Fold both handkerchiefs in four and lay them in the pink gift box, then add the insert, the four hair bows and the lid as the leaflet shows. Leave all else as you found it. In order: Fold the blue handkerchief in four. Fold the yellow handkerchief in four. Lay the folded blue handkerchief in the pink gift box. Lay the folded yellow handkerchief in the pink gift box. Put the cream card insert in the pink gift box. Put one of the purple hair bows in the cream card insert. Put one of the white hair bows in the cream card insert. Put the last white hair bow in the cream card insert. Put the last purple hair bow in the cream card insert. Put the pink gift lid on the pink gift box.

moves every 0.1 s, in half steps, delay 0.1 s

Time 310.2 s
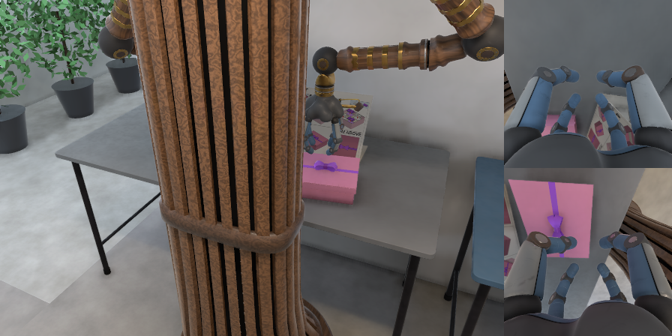C531 R554657546500600499415499447064t500458679i542500678m500542678r458500678e644562502 L472664640500600500451500587052t500536679i536500679m500464679r464500679e389575578

hold
hold
hold
hold
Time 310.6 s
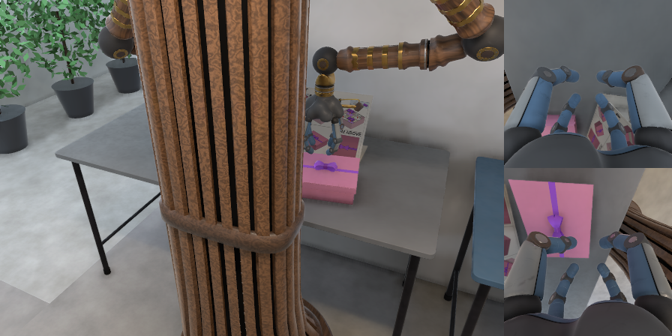C531 R554657546500600499415499447064t500458679i542500678m500542678r458500678e644562502 L472664640500600500451500587052t500536679i536500679m500464679r464500679e389575578

done
